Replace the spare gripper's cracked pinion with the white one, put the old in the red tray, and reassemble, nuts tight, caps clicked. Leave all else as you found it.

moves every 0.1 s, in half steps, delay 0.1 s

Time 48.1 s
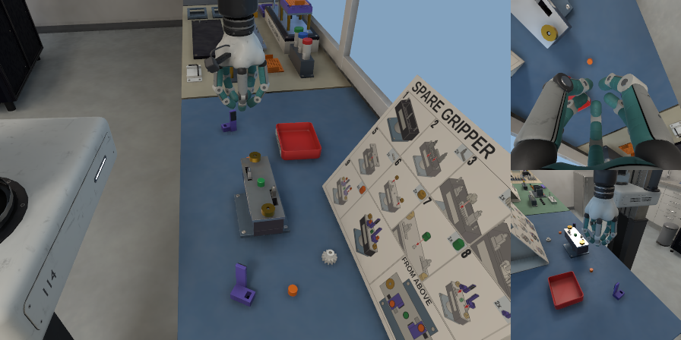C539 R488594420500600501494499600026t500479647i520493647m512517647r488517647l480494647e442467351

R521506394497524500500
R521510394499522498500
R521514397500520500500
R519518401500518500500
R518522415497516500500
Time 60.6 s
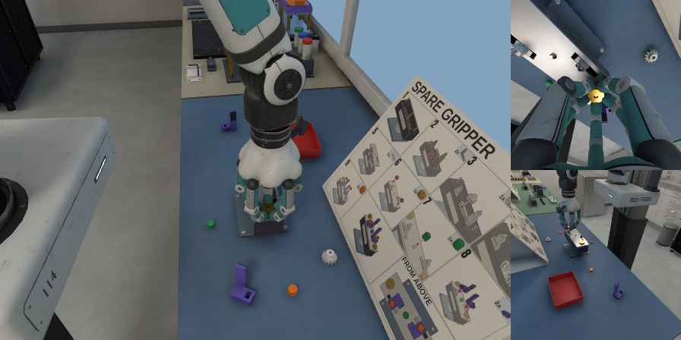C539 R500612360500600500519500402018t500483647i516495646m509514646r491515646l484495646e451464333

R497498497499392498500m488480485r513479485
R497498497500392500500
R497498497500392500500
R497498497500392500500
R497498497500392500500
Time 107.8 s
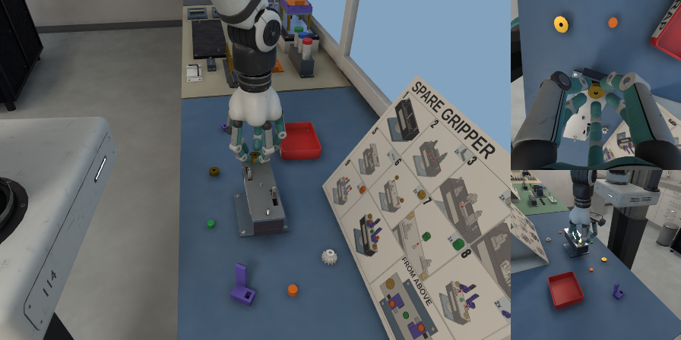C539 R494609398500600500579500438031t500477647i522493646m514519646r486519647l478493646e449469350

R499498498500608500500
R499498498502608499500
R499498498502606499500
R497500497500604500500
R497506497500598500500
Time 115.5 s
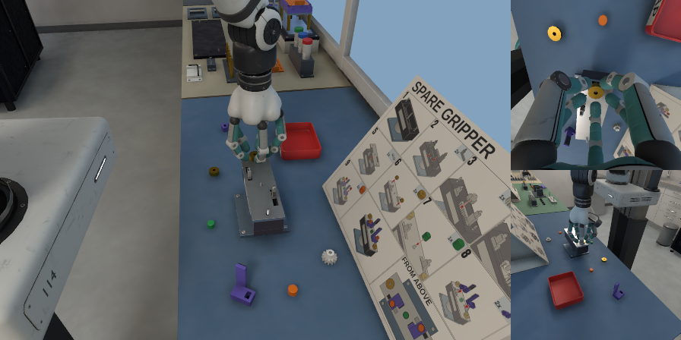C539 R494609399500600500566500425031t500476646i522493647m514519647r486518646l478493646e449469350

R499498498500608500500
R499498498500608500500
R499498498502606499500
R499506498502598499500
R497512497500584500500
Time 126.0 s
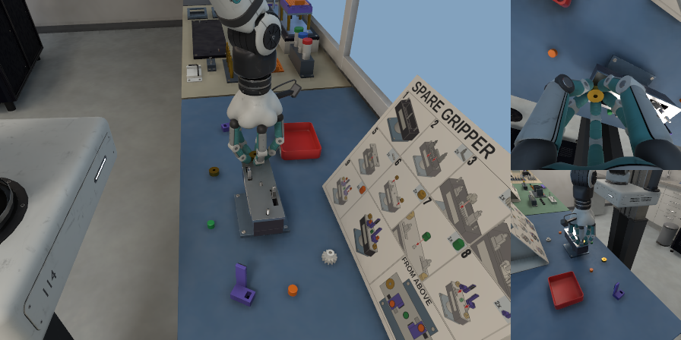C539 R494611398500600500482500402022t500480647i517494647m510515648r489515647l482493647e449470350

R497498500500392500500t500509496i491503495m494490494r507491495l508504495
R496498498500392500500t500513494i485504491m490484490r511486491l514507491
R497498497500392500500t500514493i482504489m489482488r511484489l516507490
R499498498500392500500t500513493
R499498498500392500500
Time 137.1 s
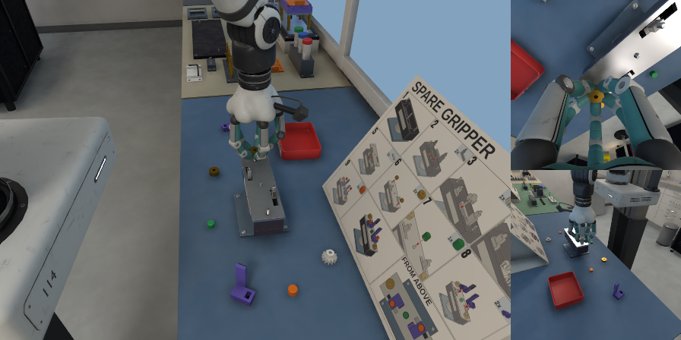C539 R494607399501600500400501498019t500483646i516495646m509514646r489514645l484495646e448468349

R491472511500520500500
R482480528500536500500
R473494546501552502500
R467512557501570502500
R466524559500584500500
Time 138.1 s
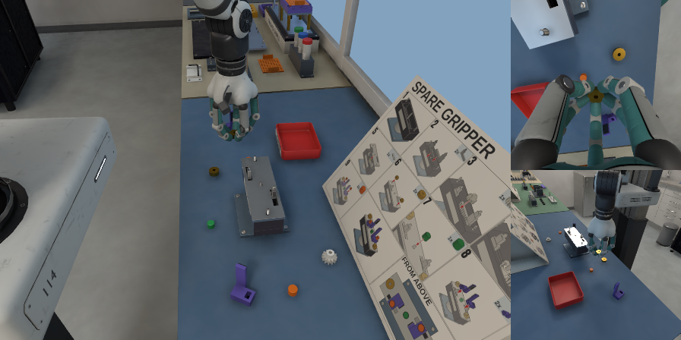C539 R481614423501600499466501594019t500483646i516495646m510514646r489514646l484495646e445476364

R470542551501592502500
R470546551501586502500
R472548547502576499500
R480544535502556499500
R488538520500534500500
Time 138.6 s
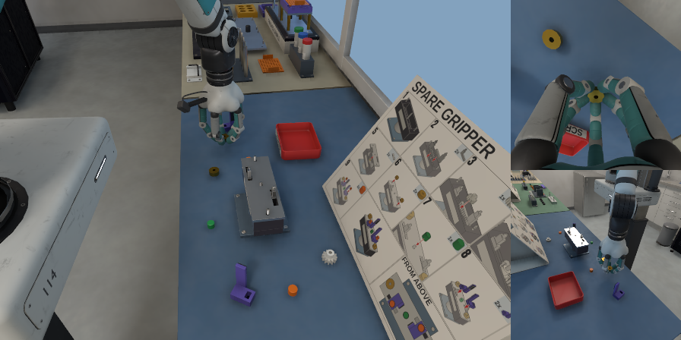C539 R474627436500600499537500593019t500483646i516495646m510514646r489514646l484495646e445487376

R494532508501516502500
R497524500
R499512496
hold
R499498498
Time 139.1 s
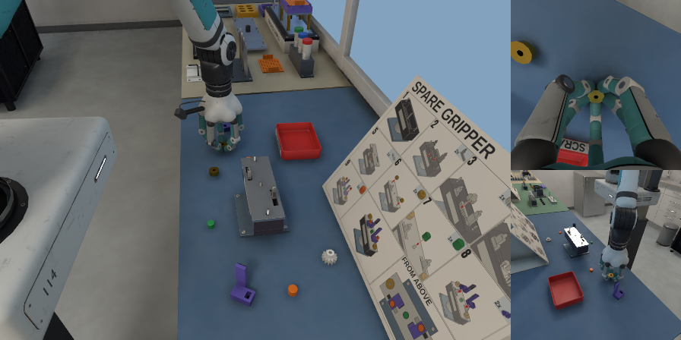C539 R474633438500600500543500590019t500483646i516495646m510514646r489514646l484495646e446491378

hold
Rt500509495i489506494m494487492r508489493l512505493
Rt500503498i496502498m498495498r503496498l504502498
R499496498t500499500i501500500m500501500r499500500l500499500
Rr499500500l500499500
Rm500500499r499500500l499500500
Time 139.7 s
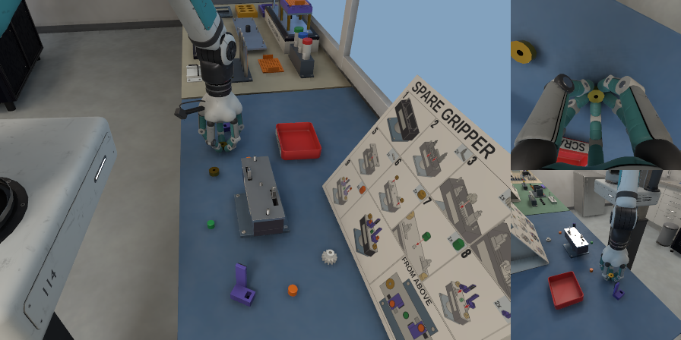C539 R474632438500600500543500590023t500481646i518494647m510516647r488516646l483494647e446491378

Rt500499499i501500499m501500499r500501499
Rt500497499i503499499m502502499r499502499l497499499
Rt500493500i508498500m505506500r496506500l493498500
Rt500494501
Ri505498501m503503501r498503501
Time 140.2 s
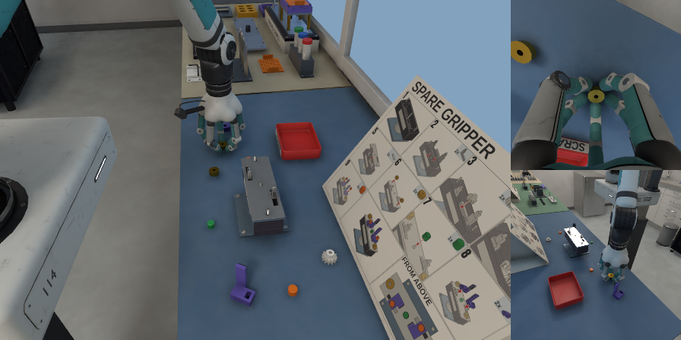C539 R474632438500600500543500590034t500475646i524493646m514520646r485520646l477493646e446491378

hold
Ri500499500
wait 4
R499484498
R499470498
R497452497
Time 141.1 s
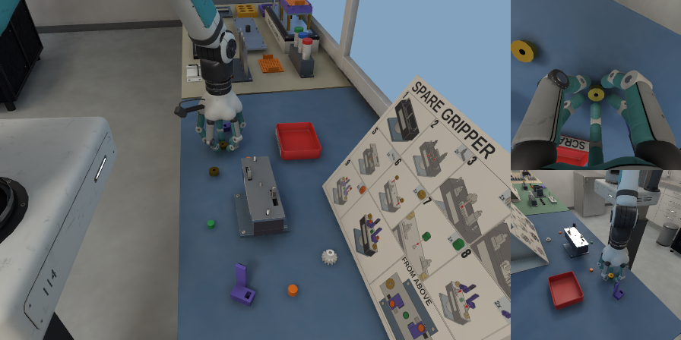C539 R474629438500600500543500590036t500474646i525492647m515521647r484521647l475492647e445489377

R499440496
R499434498
R499440498
R499454498
R499468498
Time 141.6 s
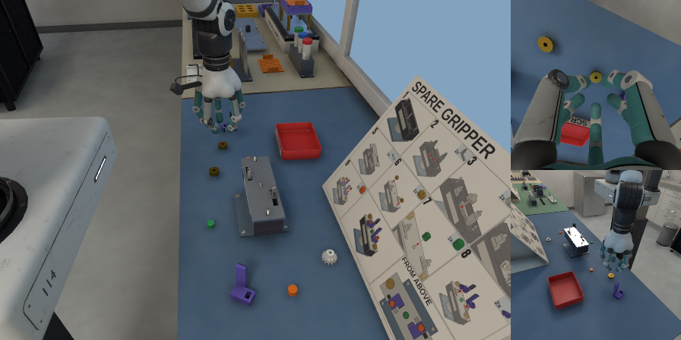C539 R474615438500600500543500590036t500474646i525492647m515521647r484521647l475492647e442481371

R499484498
hold
hold
Rt500499500i501500500m501501500r500501500l499500500
Rt500490503i513496504m506508503r495508503l487496504
Rt500470507i539487506m518524506r483524506l458486505
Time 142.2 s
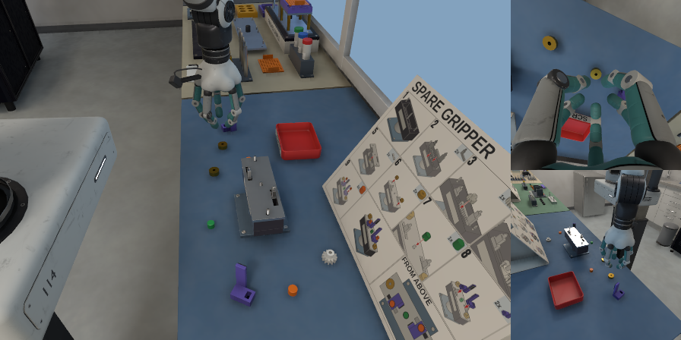C539 R474613438500600500543500590041t500471647i528491648m517523647r483523647l472491648e442480370

Rt500452504i561480497m529539503r471540503l438480497
Rt500453498i566479483m530542497r469542497l434478483
Rt500466493i545486482m521529494r478529494l457486483
Ri522493488l479493488
Ri512496492l488496491
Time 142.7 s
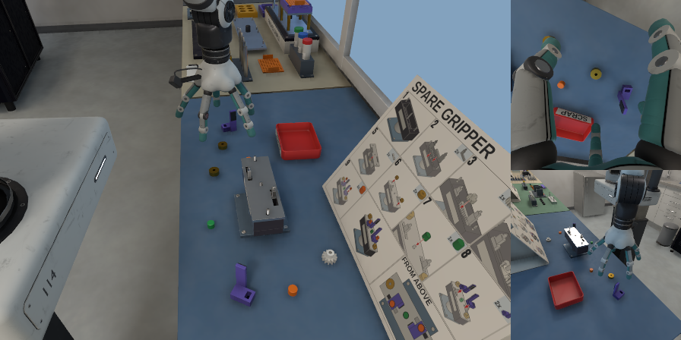C539 R474613438500600500543500590158t500412647i603467637m551571648r448571648l397466637e442480370

Ri509497493r499502499l491497492
Ri507498494l493498494
R501496494t500505501i503499497m499499500r501499500
R504492483502504499500t500509501m497496500r503496500
R511490467502510499500t500511500m495494500r505494500
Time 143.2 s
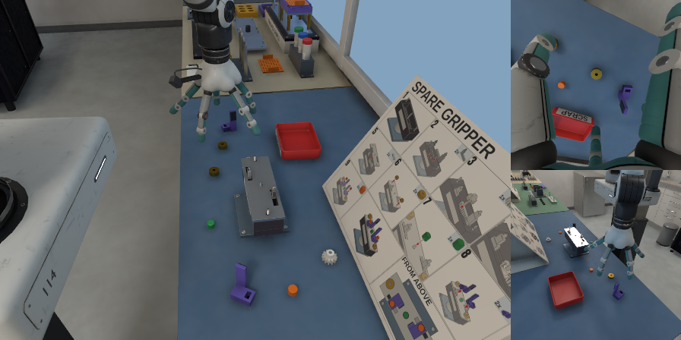C539 R474612436500600500544500590157t500415647i611464631m551570647r449570647l387463629e442479369

R522484445500520500500t500510499m495493499r506492499
R529480426500530500500t500507499m494492499r506492499
R535476411500540500500t500506500m494492500r506492500
R537476404499548498500t500505500m494492500r506492500
R539476403499554498500t500505500m494491500r506491500
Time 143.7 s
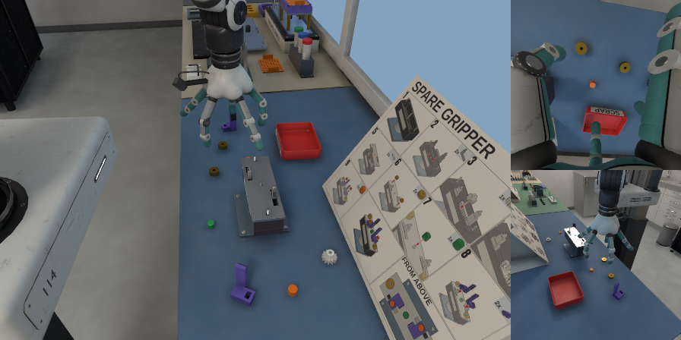C539 R482608417500600501569499572128t500428647i611464631m542558647r458558647l387463629e443471357

R539478403498556501500t500506500m494491500r506491500
R539478403498556501500t500507500m493491500r507491500
R539480403500554500500t500508500m493491500r507491500
R537484407499548498500t500508500m493490500r507491500
R535488414499540498500t500508500m493490500r507491500
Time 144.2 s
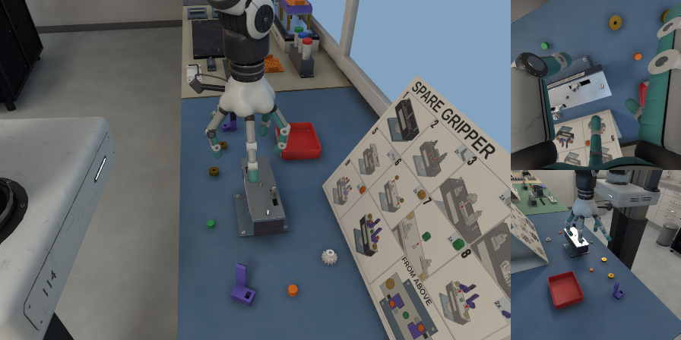C539 R493603391500600501595500530097t500439647i611464631m532544647r468544647l387463629e444464343

R528496430499528498500t500508500m497496500r503496500
R520502446500518500500t500508500m497496500r503496500
R510512468498510501500t500509500
R504518486t500505500
R500514497t500505500
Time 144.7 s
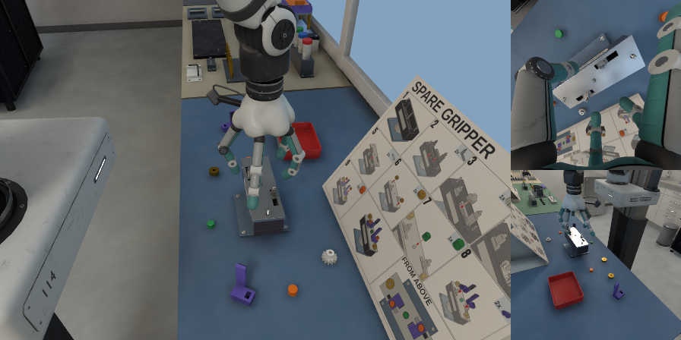C539 R498605379500600500599500514079t500451647i611464631m527538647r473538647l387463629e447464339

R499504498t500505499i501499499m497496499r503495499l501500501
Rt500501500i502499498m500499500r500499500l501500500
Rt500500501m501501500
R499500498t500499500l499500499
R499510498l498499498
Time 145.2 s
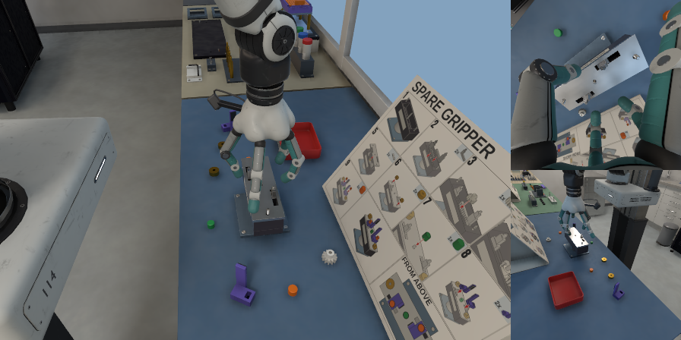C539 R498605379500600500599500515075t500454647i612463630m527537646r473536647l391465632e447464339

R497520497
R497526497l496499496
R499526498
R499526498
R499524498
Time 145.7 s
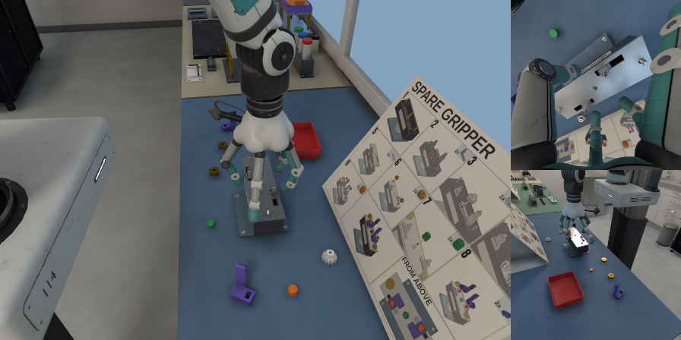C539 R498612379500600500599500515076t500454646i612463630m527537646r473537647l389464631e451467342

R497514497
hold
hold
Rt500507500i502499498m497496500r503496500l497499498
hold
Rt500507500i502499498r503496500l498499498
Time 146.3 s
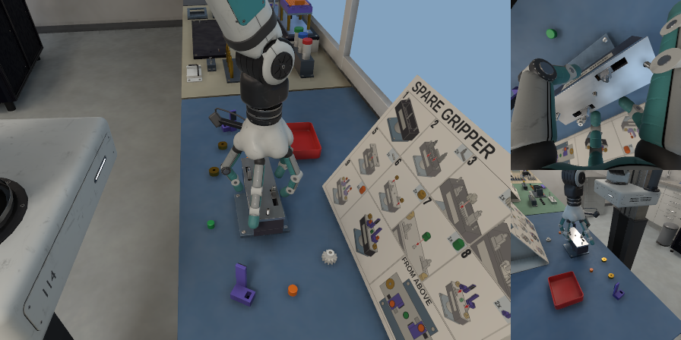C539 R498614379500600500599500515071t500458646i613463629m526536646r474535647l388464630e452468343

Rt500504500i502500498m497496500r503496500l498499497
Rt500505500i502500497r503496500l498499497
Rt500506501r503496500l498499497
Rt500507500m498496500r503495499l497499497
Rt500509499i503499497r504494499l497499497
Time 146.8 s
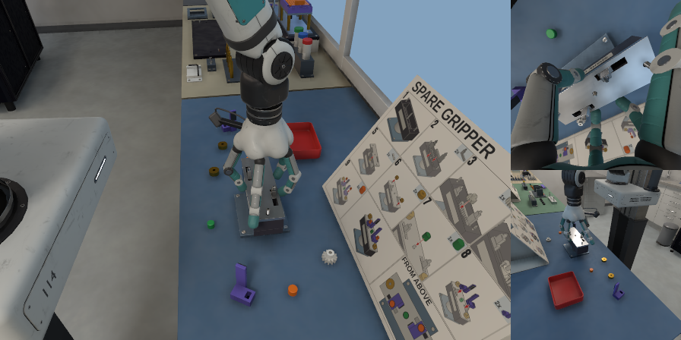C539 R498614379500600500599500515064t500461648i613463629m524533647r477532647l388464630e452468343

Rt500510497i503499497r504493498
Rt500510496m497494499
Rt500508496r503492498
hold
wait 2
R499490498
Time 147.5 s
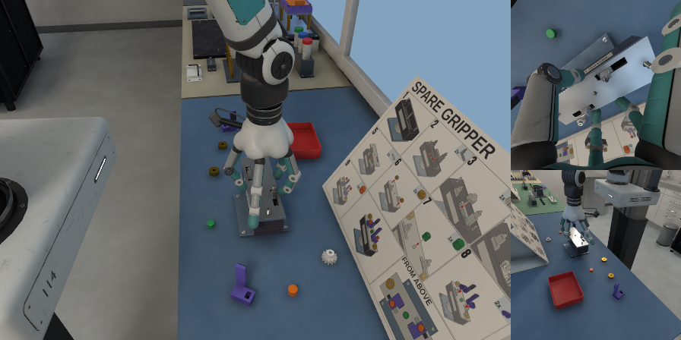C539 R498614379500600500599500515063t500462647i614463628m523533648r477532648l387463629e452468343

R499482498
R499478498
R497476497
R497474497
R499474498
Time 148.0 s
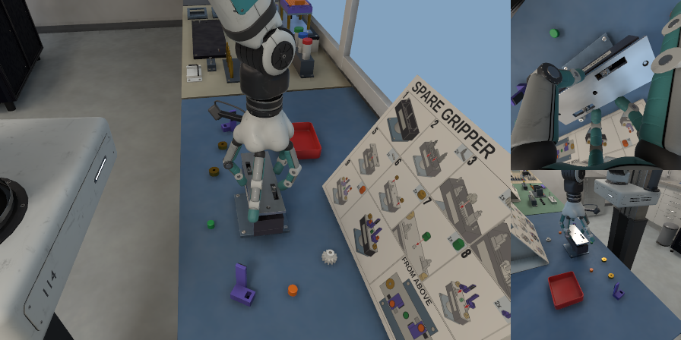C539 R498609379500600500599500515062t500462647i614463628m523533648r478532648l387463629e449465341

R497472500500502500500
R495466504
R487464519502502499500
R477466535500504500500
R463478559500508500500
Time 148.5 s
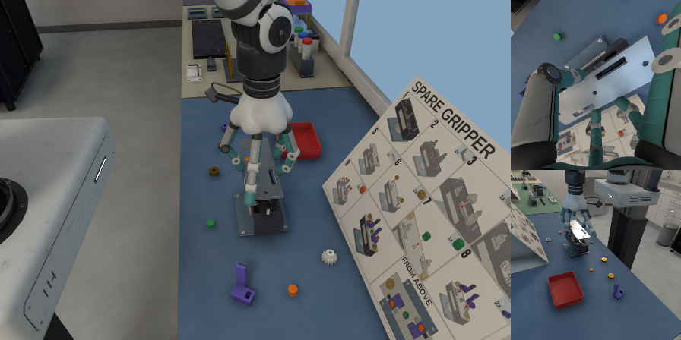C539 R496601384500600500599500512062t500462647i614463628m523533648r478532648l387463629e444463339

R455494577500512500500
R451508585500514500500
R451520585500514500500
R450530584501514502500
R452538579503514500500
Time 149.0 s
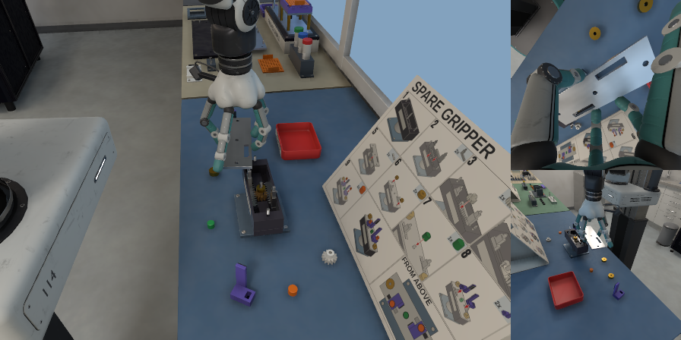C539 R483605406500600499600500500062t500462647i614463628m523533648r478532648l387463629e442467351

R456548576503514500500
R460558570503514500500
R468564555500512500500
R475566539500510500500
R485560523503506500500
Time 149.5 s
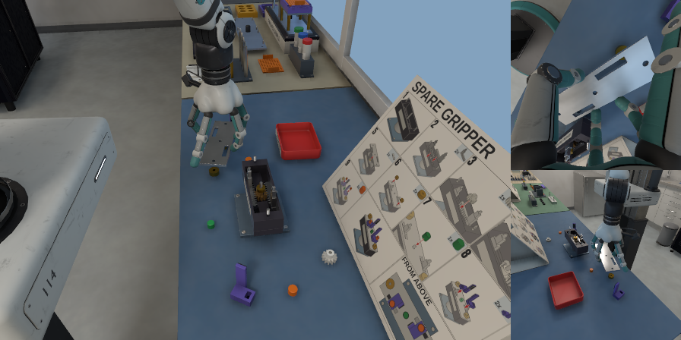C539 R474621423500600499599500488062t500462647i614463628m523533648r478532648l387463629e443478367

R492548509503504500500
R497534500
R500524497
R500512497
hold
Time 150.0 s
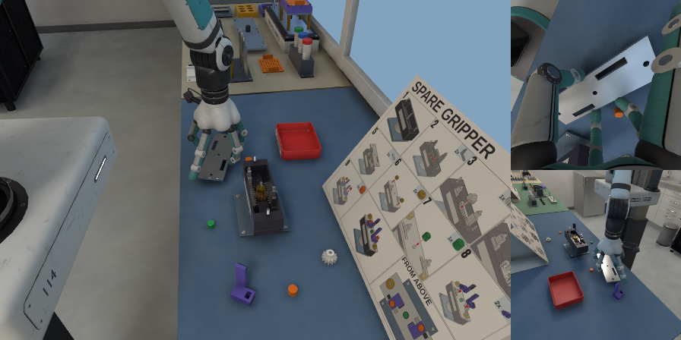C539 R473630425500600500599500486062t500462647i614463628m523533648r478532647l387463629e446484372

hold
Rt500501500m499498500r500499500l499500499
R499498498t500499500i501500500m500499500r500499500l499500500
R499486498m501500500r499500500
R499468498m501501500r499501500
R501450494500498500500t500500499i499500501l501500501
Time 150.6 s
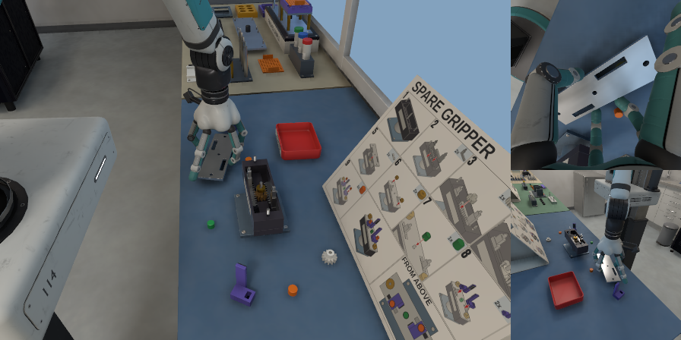C539 R473628425500600500599500486064t500460647i613463628m523533648r477532648l387464629e445482371

R504438486500496500500t500497500m502503500r498503500l501500501
R517426470500494500500t500494500i500500501m504504499r496505499l500500501
R531420453500490500500
R543428436500486500500m502502499
R552440425500484500500r499501500
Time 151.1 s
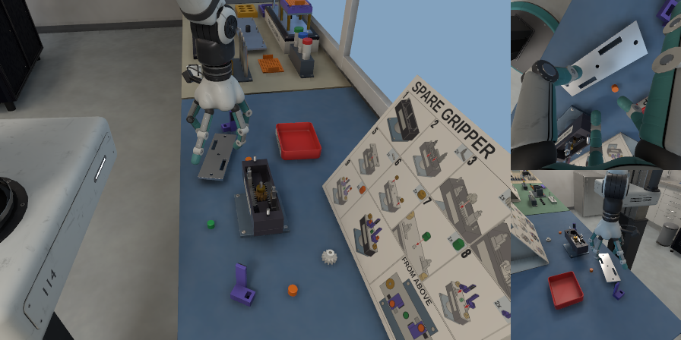C539 R478611418500600501600500493075t500455647i613463629m527537647r473537647l388464630e442470357

R557452419500484500500l499500499
R559462414499484498500
R561476410497486500500l498499498
R562486412497486500500
R555502420499488498500
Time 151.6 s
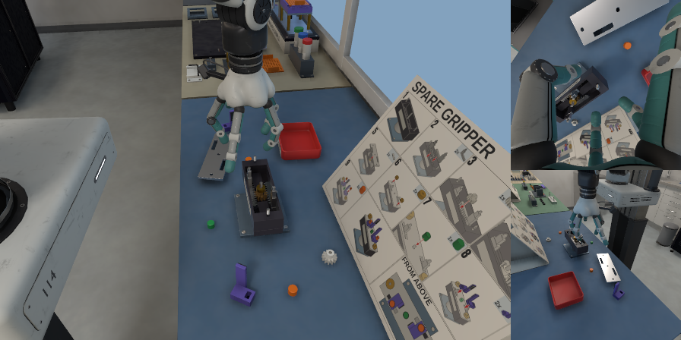C539 R494601395500600500600500507076t500454647i612464630m527537647r473538647l388464630e445464343

R547518432499490498500
R531534453500494500500
R516544476500496500500
R504542489
R500534497
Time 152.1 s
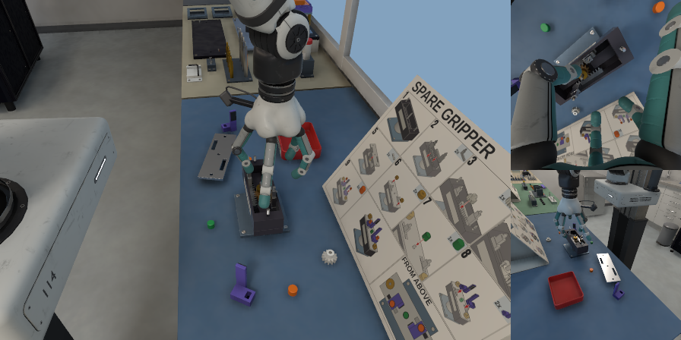C539 R503608382500600500599500514076t500454647i612464630m527537647r473538647l387463629e452468342

R497518505
R496504511
R495498512
R495498512
R496498514
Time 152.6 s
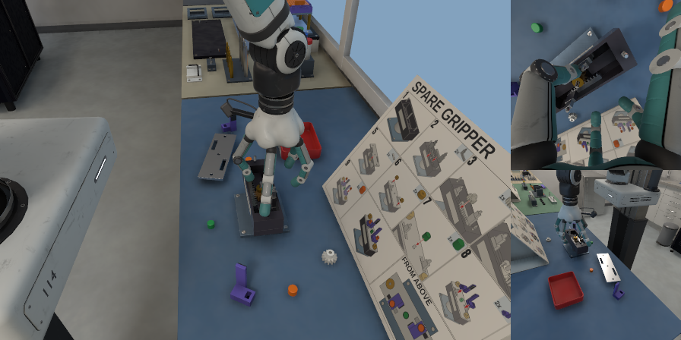C539 R503612385500600500599500514076t500454647i612464630m527537647r473538647l387463629e454469345

R497498515
R497498515
R496498514t500499500
hold
hold
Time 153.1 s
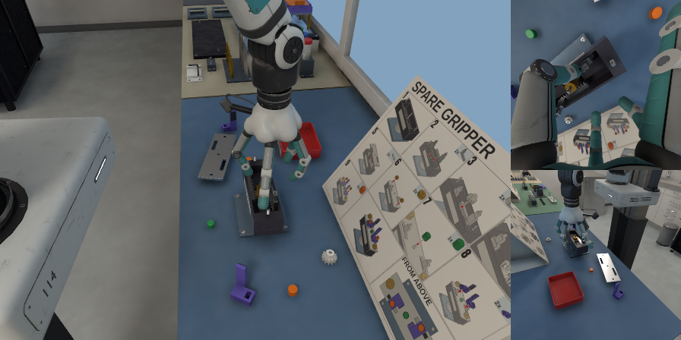C539 R502612389500600500599500514076t500454647i612464630m527537647r473538647l387463629e454470347

R498494494
R498492491
R499494493
hold
hold
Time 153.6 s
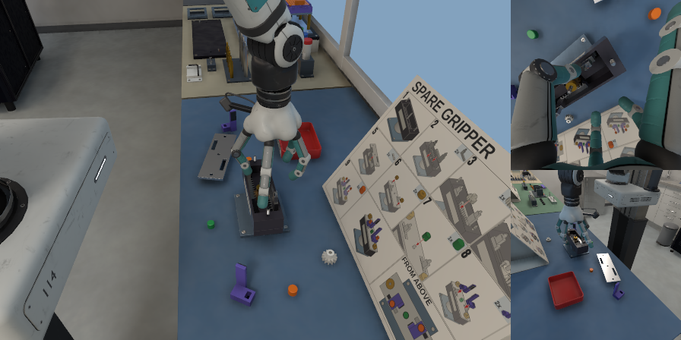C539 R502611388500600500599500514077t500454647i612464630m527537647r473538647l387463629e453470346

hold
R497484497t500504500m498497500r502497500
R497468497500502500500t500507500m496494500r504494500
R496452495500516500500t500510500m494492500r506492500
R494446492500532500500t500510500m493491500r507491500
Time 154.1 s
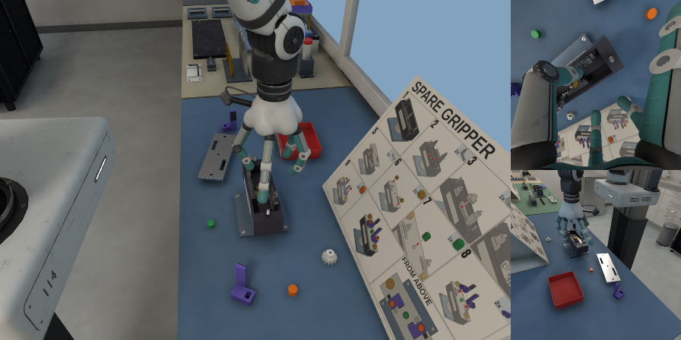C539 R502606388500600500600500509064t500461647i612464630m523532647r476533647l387463629e450467343

R491438486500556500500t500511500m493491500r507490500
R490438482500576500500t500511500m493491500r507490500
R488444479500580500500t500511500m494491500r506491500
R485456479500572500500t500510496i499500500m494492496r506492496l502501501
R486468480500558500500t500501500i501500499m499499500r501498500l501500500
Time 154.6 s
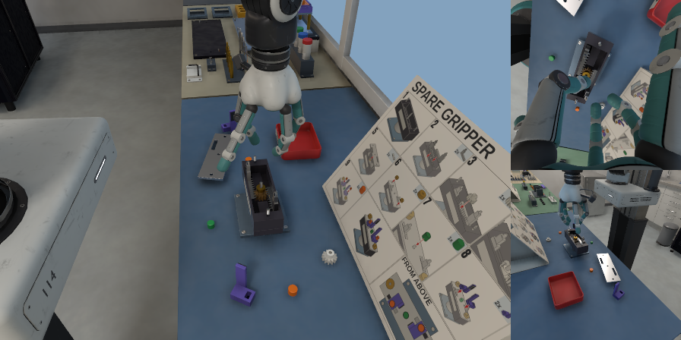C539 R500591384500600500586500450030t500478646i611464631m514519646r486519646l388463630e441460335

R489482483500544500500t500500501i502499498m499499501r501499501l499500499
R492496484500536500500t500510495i502499498m495492496r506492496l501501501
R493508485500536500500t500500501i503499497m500499500r500499500l499500500
R491524486500546500500t500498502m501501501r499501501
R493538488500558500500t500495503i503499497
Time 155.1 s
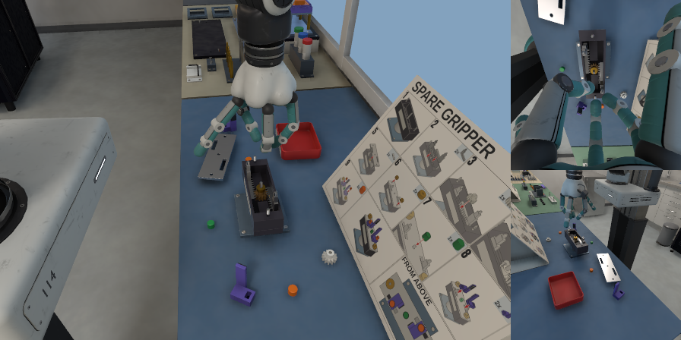C539 R497592380500600500560500420025t500480646i611464631m512516645r488516646l387464629e439459333

R495548491500564500500
R496550495500562500500
R497542497500548500500
R497532497502532499500
R497516497502516499500
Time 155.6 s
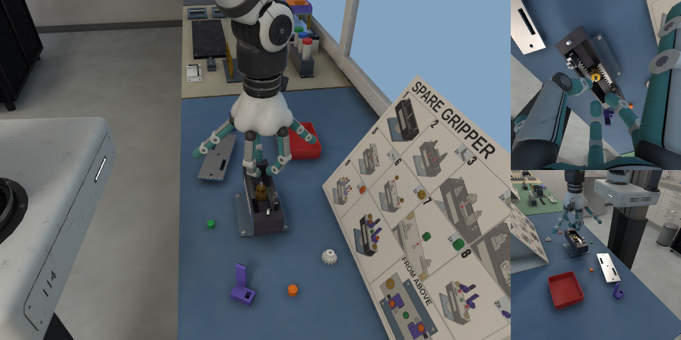C539 R497604379500600500516500401027t500478647i611464631m513518647r487517647l387463629e445463338

hold
hold
R499510498
R499524498
R499530498
